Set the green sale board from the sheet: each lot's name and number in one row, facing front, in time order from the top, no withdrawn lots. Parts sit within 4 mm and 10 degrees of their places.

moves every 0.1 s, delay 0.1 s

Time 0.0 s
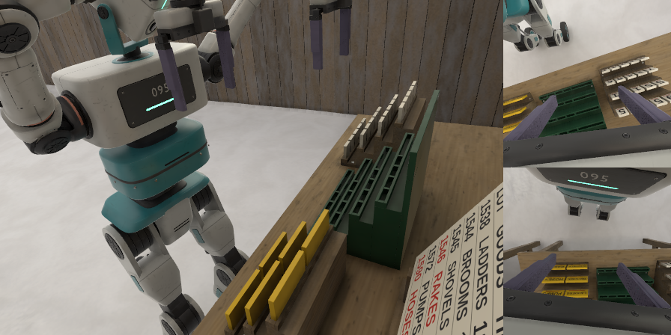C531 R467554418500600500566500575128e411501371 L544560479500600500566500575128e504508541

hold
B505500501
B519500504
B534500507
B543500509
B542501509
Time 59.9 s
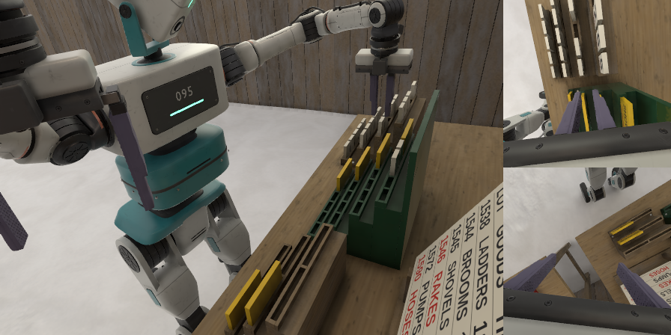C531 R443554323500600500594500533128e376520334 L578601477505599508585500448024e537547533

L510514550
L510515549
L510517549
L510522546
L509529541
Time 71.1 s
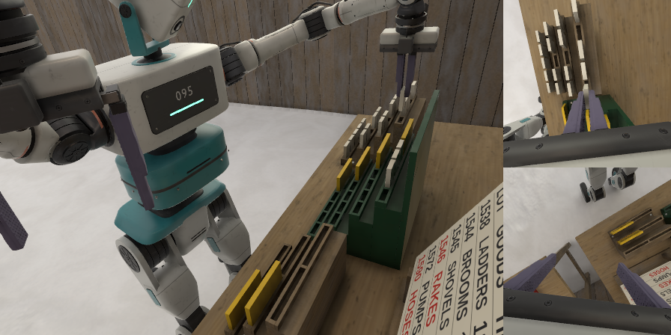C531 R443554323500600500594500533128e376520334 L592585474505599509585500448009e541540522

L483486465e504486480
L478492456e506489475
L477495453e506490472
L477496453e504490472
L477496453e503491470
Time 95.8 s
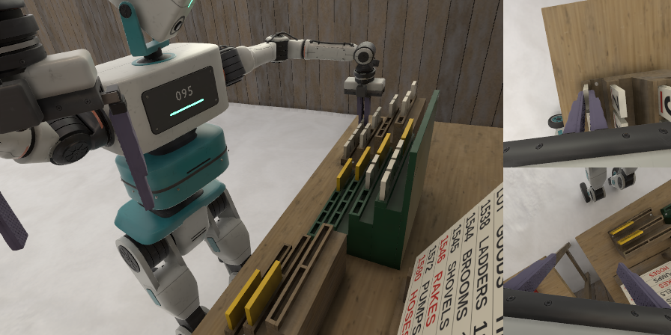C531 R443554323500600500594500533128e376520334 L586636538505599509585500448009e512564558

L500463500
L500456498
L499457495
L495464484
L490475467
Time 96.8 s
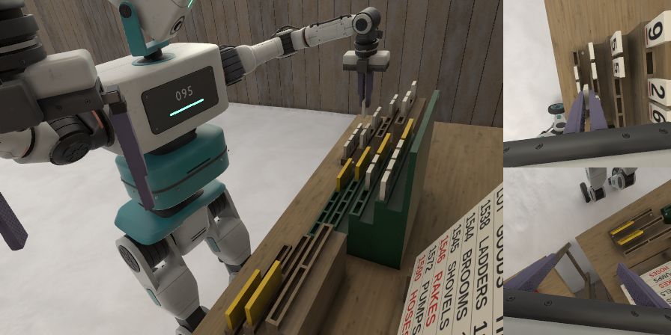C531 R443554323500600500594500533128e376520334 L576608505506599510585500448009e521558552

L484491448
L484491448
L484491447e522484474
L484490447e522481471
L484490448
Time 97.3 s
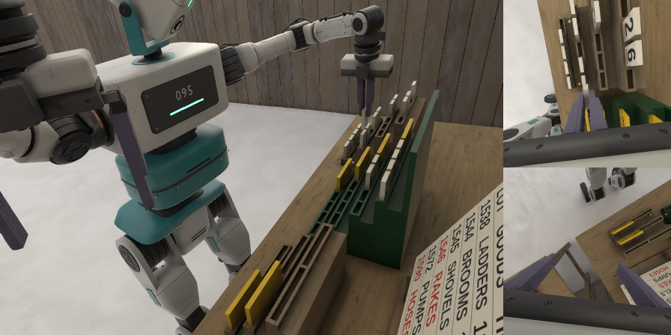C531 R443555323500600500594500533128e376520334 L568603476506599510585500448009e533550539

L484491448
L484491448
L484490448
L484490447e514482456
L484491447e511482454
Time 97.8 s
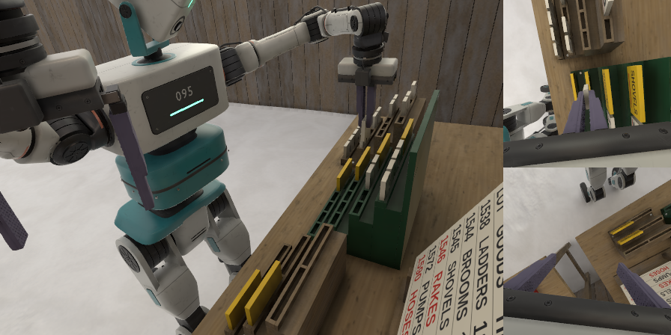C531 R443554323500600500594500533128e376520334 L559597447505599510585501448009e544541517

L485491448e508485453
L484491448e505488452
L484490448e501488451
L485491449e498489451
L486493450e495492452
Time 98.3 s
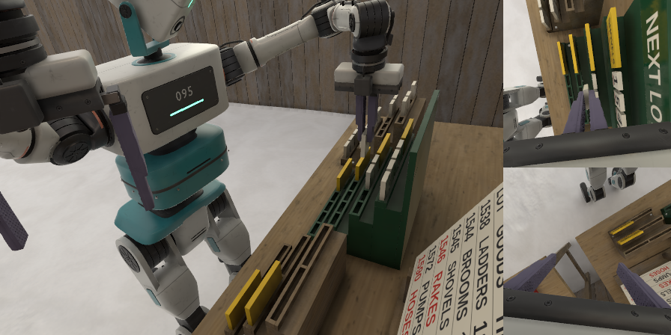C531 R443554323500600500594500533128e376520334 L551592418505599510585501448009e546534489

L487502459e495498461
L491514472e497504475
L496526485
L499534495
L500533500
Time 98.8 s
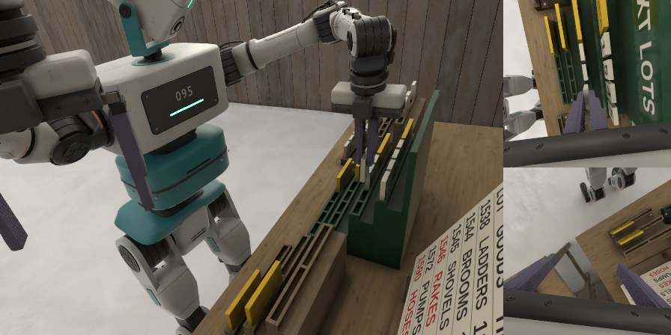C531 R443554323500600500594500533128e376520334 L548602407505599509585500448009e545537476

L501524501
L500513500
hold
L500501500
hold
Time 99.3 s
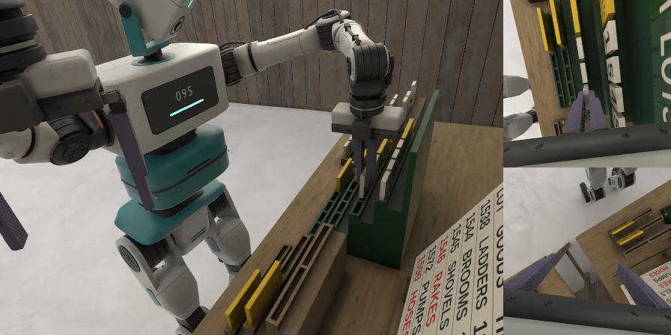C531 R443554323500600500594500533128e376520334 L548609408505599509585500448009e546541477

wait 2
L501502500
L501504500
L500505500
L500505500
L500505500
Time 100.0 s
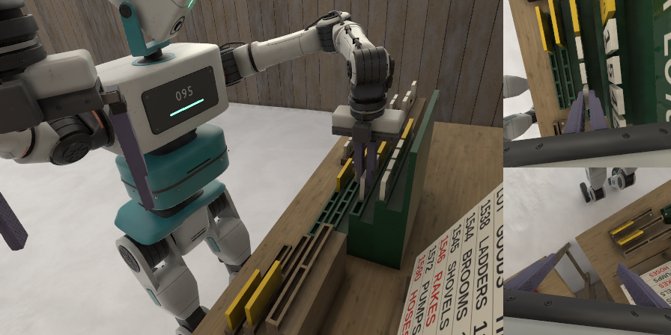C531 R443554323500600500594500533128e376520334 L548611407505599509585500448009e546542477

L500506500
L500506500
L500506500
L500504500
hold
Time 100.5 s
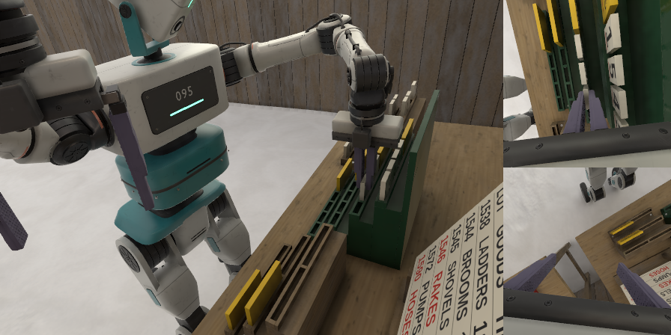C531 R443554323500600500594500533128e376520334 L548614407505599509585500448009e547543476

hold
L500501500500500500515
hold
hold
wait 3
L500498500
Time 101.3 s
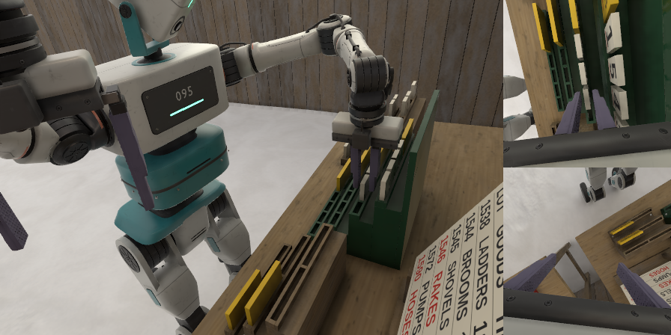C531 R443554323500600500594500533128e376520334 L548614407505599509585500448024e547543477

L500492500e499494501
L500483501e498489501
L501473505e498486505
L502467512
L505473526
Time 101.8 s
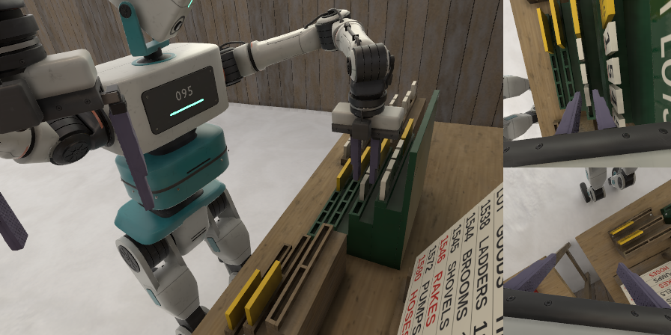C531 R443554323500600500594500533128e376520334 L549603410505599509585500448024e546538479

L508485539
L510499547
L510508550e501506548
L510512550
L510513550
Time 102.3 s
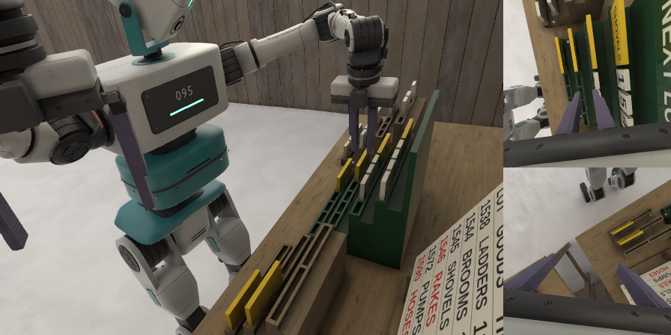C531 R443554323500600500594500533128e376520334 L553602432506599508585500448024e547540504

L510515550
L510515550
L510514550
L509513550
L510513550
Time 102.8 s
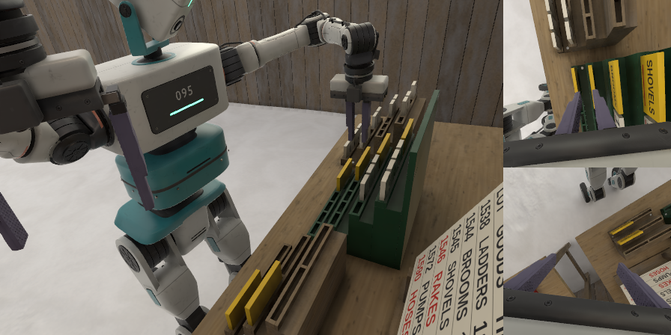C531 R443554323500600500594500533128e376520333 L558610462505600508585500448024e539549530

L510514550
L510514550
L510514550
L510515549
L510518548
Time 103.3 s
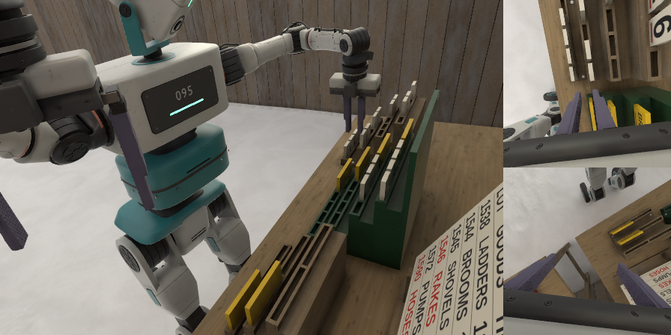C531 R443554323500600500594500533128e376520333 L563618490505600508585500448024e524557550

L509525544e473514520
L507532536e478512516
L505534523e486508509
L503532513
L501524505
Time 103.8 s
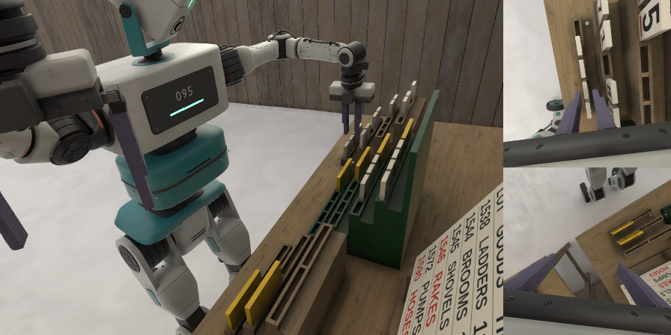C531 R443554323500600500594500533128e376520334 L567633506505600509585500448024e514562557

L500516501
L500507500
hold
hold
L500500500500500500476
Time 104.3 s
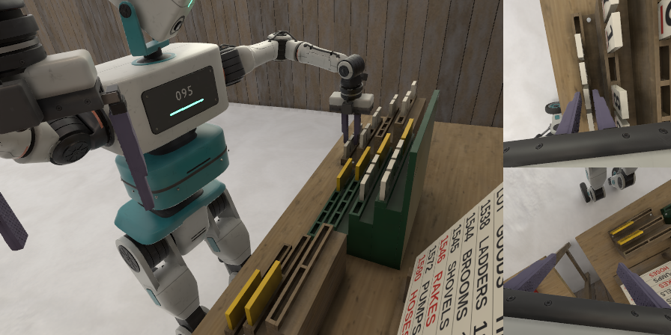C531 R443554323500600500594500533128e376520334 L567639507505599509585500448024e514562557

hold
hold
hold
hold
L500495499
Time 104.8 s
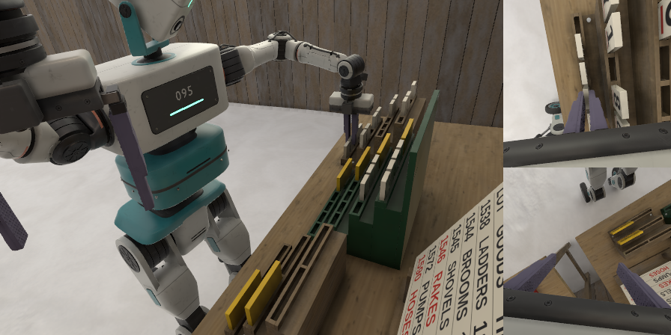C531 R443554323500600500594500533128e376520334 L567639507505599509585500448009e514562557

L500487499
L500474500
L500461500
L499453498
L498450494
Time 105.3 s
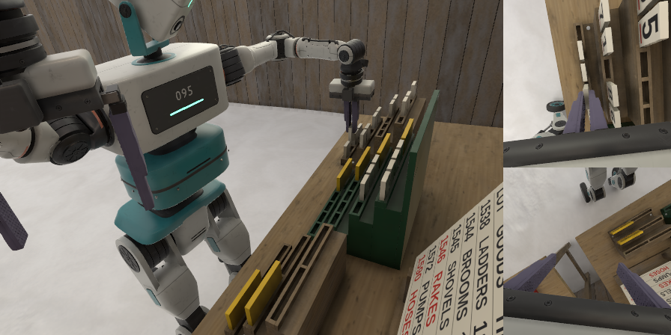C531 R443554323500600500594500533128e376520334 L567623506506599509585500448009e514562557

L496457482
L492468466
L489478454
L488485448
L487489447
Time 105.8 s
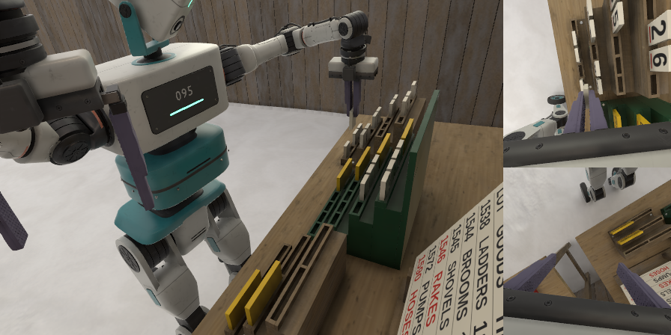C531 R443554323500600500594500533128e376520334 L562606487505599510585500448009e527555547

L487490447e527480466
L487490447e526480462
L488489447e524480458
L487490446
L487489447
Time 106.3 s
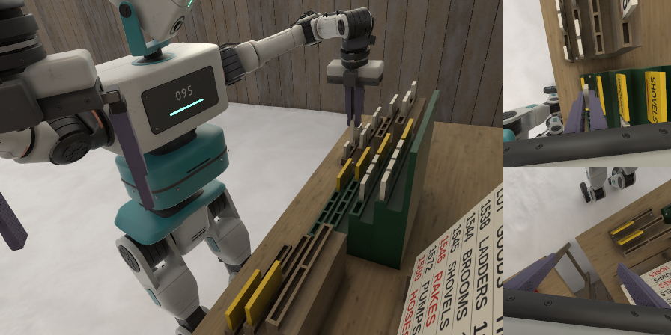C531 R443554323500600500594500533128e376520334 L555600455505599510585501448009e541545525

L487489447
L488489447e510483451
L487490447e506483450
L487489447
L487489447
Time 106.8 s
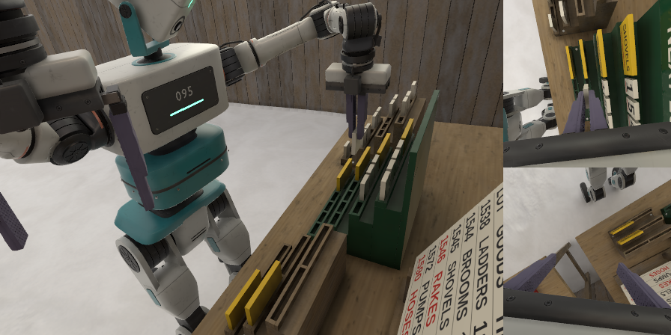C531 R443554323500600500594500533128e376520334 L548594426505599510585501448009e546536497

L487490447
L488491447
L488493448e488492451
L490505457e489498461
L494520471e494507474
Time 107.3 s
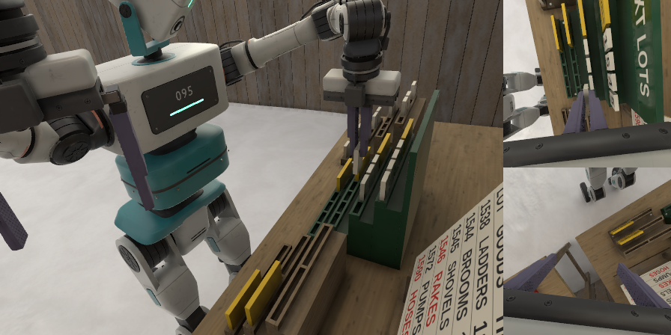C531 R443554323500600500594500533128e376520334 L542591401505599510585501448009e542533469

L497533484e500514487
L500538494e504517497
L500533500e504513500
L500522501e503509502
L500511500
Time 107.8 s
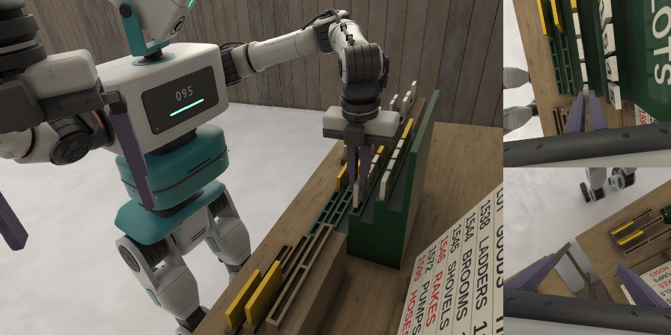C531 R443554323500600500594500533128e376520334 L541608397505599509585500448009e543540466

L500505500
hold
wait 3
L501500500
L501502500
L501504500
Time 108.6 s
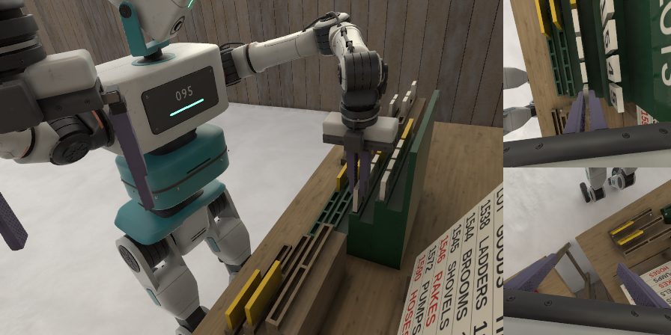C531 R443554323500600500594500533128e376520334 L542609397505599509585500448009e543541466

L500506501
L500506501
L500505500
L500505500
L500506500
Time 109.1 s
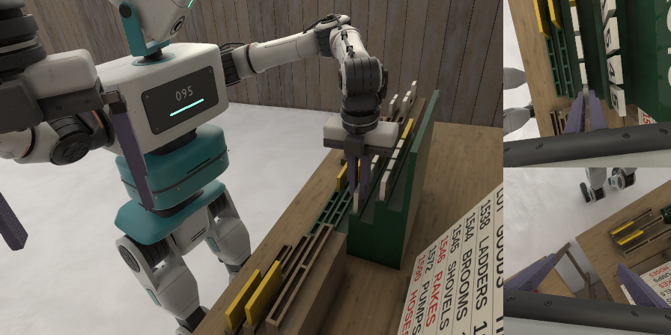C531 R443554323500600500594500533128e376520334 L542612397505599509585500448009e544542466

hold
hold
hold
L500500500500500500515
hold
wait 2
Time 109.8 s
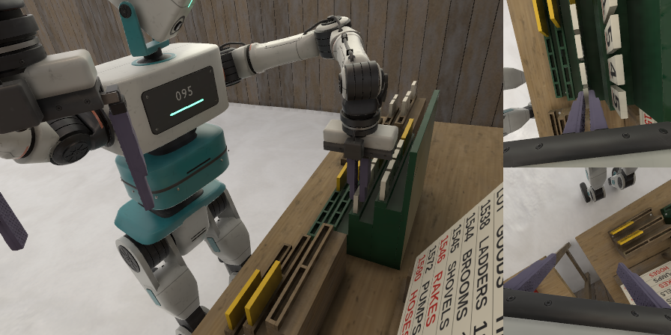C531 R443554323500600500594500533128e376520334 L542613397505599509585500448024e544543466

hold
hold
L500496500
L500489500
L502481506
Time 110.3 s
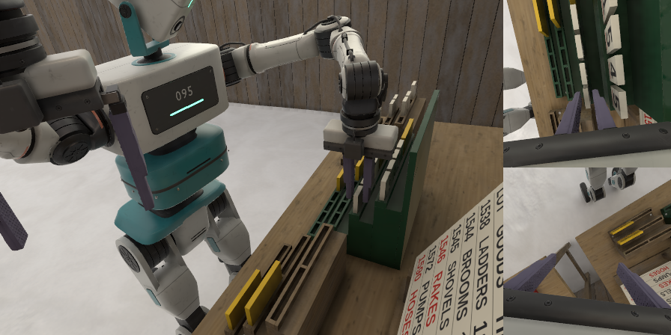C531 R443554323500600500594500533128e376520334 L542612397505599509585500448024e544542466

L507476517
L513480530
L517491543e509495543
L520501550e509501550
L521505552e506504551
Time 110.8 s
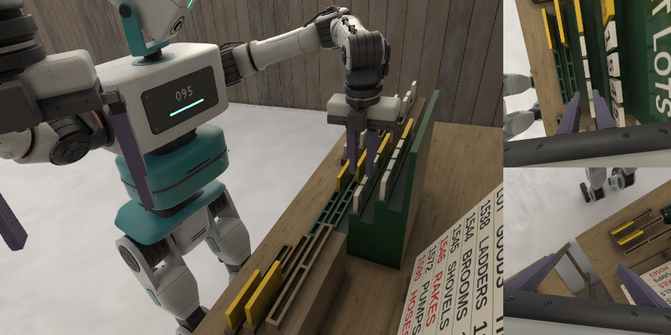C531 R443554323500600500594500533128e376520334 L548604412505600508585500448024e547539485

L521506552
L521505551
L521505551
L521505552
L521506552
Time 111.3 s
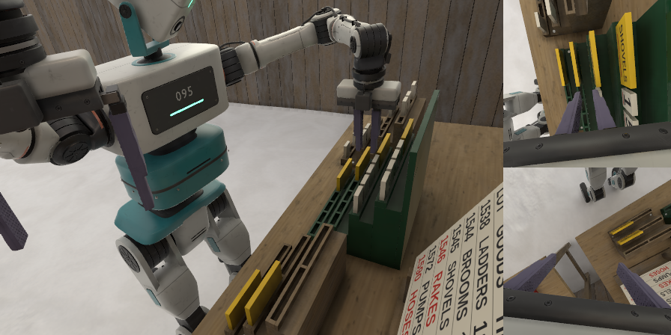C531 R443554323500600500594500533128e376520334 L559607441505600508585500448024e546544512

L521506551e487509542
L521505551e485509539
L521505551e483510537
L521505551
L521505551
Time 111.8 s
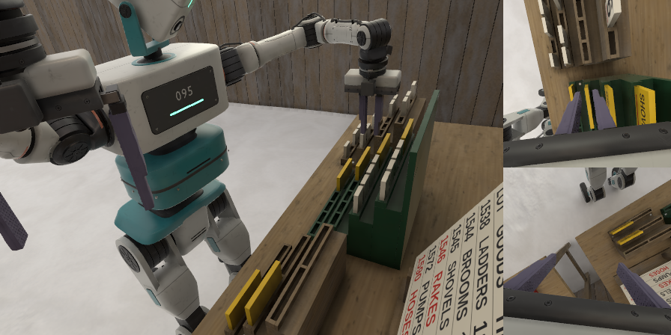C531 R443555323500600500594500533128e376520334 L571610472505600508585500448024e537550534

L522505551
L521506551
L521506552
L521505552
L521506551
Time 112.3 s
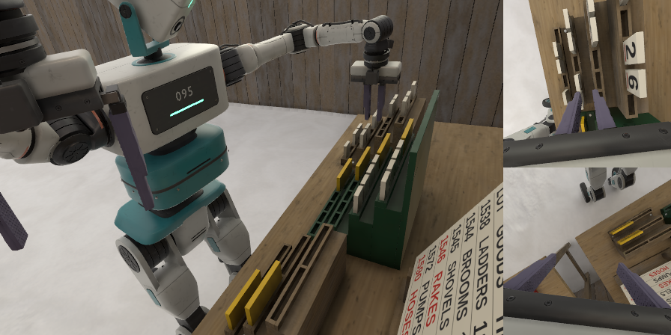C531 R443554323500600500594500533128e376520334 L581613498505600508585500448024e526556547

L521509550
L518516543
L513525530
L507526516
L503521506
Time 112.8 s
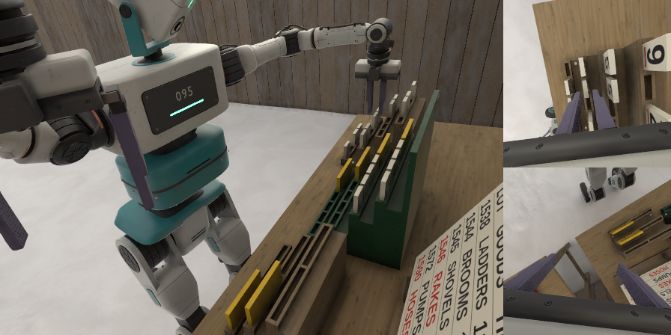C531 R443554323500600500594500533128e376520334 L590622520504600509585501448024e522559551

L501513501
hold
hold
hold
L500500499500500499476
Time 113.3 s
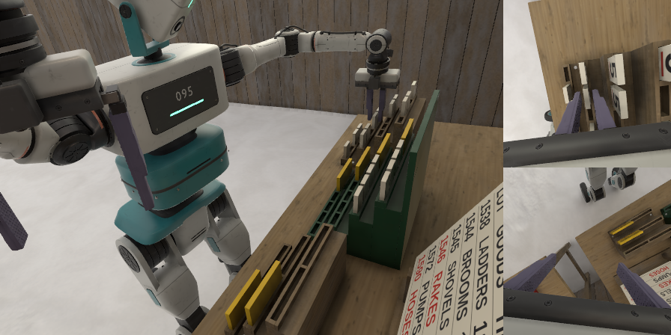C531 R443554323500600500594500533128e376520334 L591626521505599509585500448024e522559551

hold
L500500500
hold
hold
hold
L500496500
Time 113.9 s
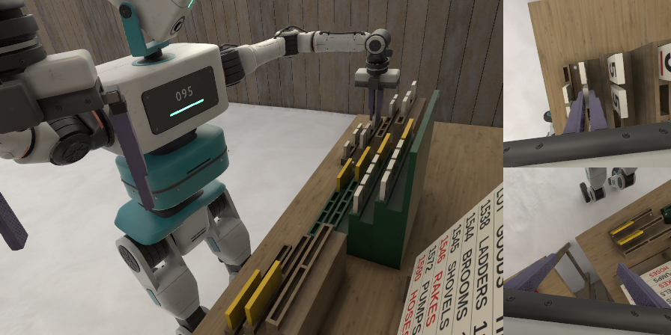C531 R443554323500600500594500533128e376520334 L591626521506599509585500448009e521559552

L500489500
L500477500
L500463499
L496459493
L491463482
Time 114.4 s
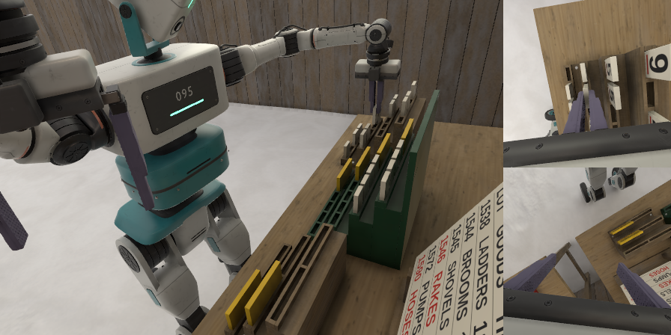C531 R443554323500600500594500533128e376520334 L590614520506599509585499448009e522558551

L485473470
L480485459
L477494453500500501500
L475497451
L475497450e513490484
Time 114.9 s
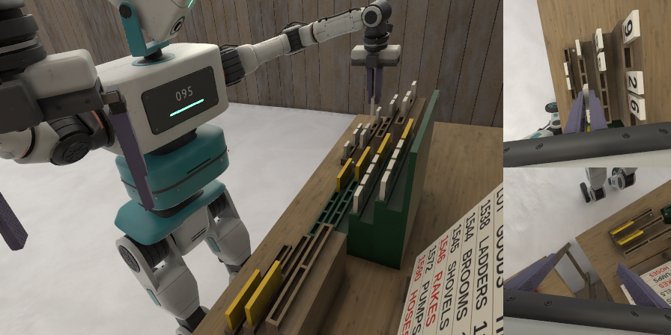C531 R443554323500600500594500533128e376520334 L579604497506599510585500448009e528555546

L476497450e514488482
L476498451e516488479
L476498451e517487475
L476497451
L476497451
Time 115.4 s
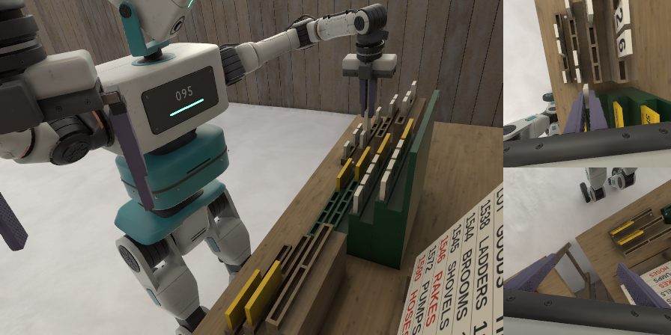C531 R443554323500600500594500533128e376520334 L567602470506599510585500448009e537548533

L476498451
L476497451
L476499451
L476501452e511489459
L480511459e508493465
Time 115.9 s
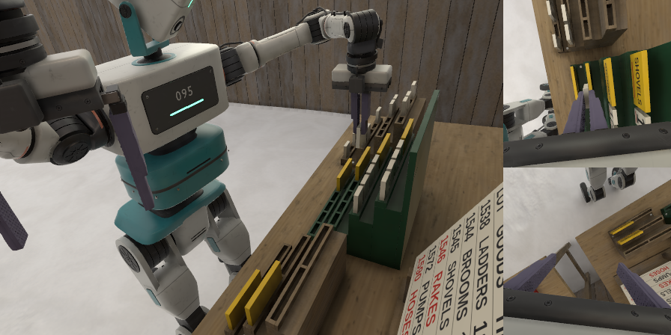C531 R443554323500600500594500533128e376520334 L555601446506599510585500448009e545542511

L487524471e506503476
L493535485e504510487
L497538495
L500533499
L501523500
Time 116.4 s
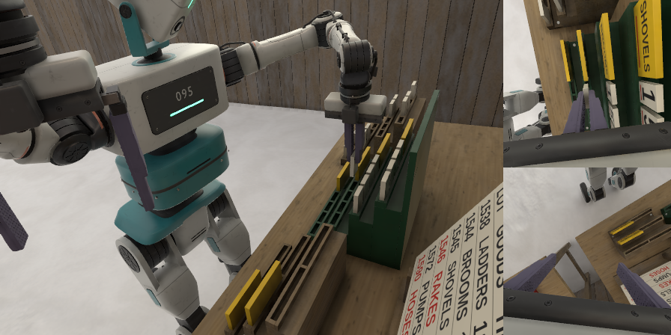C531 R443555323500600500594500533128e376520334 L549617435505599509585500448009e548546504

L500513500
hold
hold
hold
hold
hold
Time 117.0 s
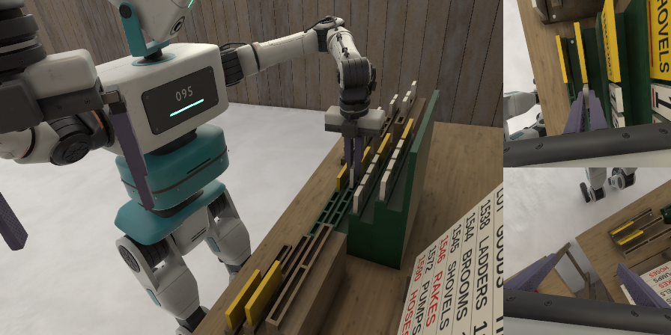C531 R443554323500600500594500533128e376520334 L550621435505599509585500448009e548548504

L500501500
L500503500
L500505500
L500505500
L500506500
L500506500
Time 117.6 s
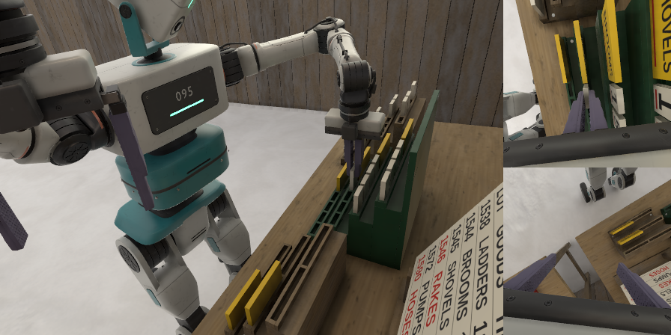C531 R443554323500600500594500533128e376520334 L550624435505599509585500448009e548549503

L500506500
L500505500
L500504500
hold
hold
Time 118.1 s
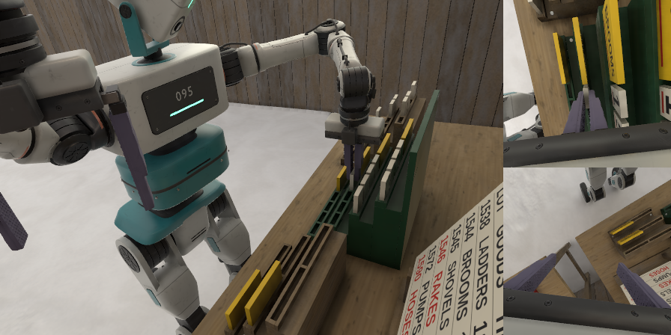C531 R443554323500600500594500533128e376520334 L550626435505599509585500448009e548550503

hold
L500500499500500500515
hold
L500500500
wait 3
L501497501
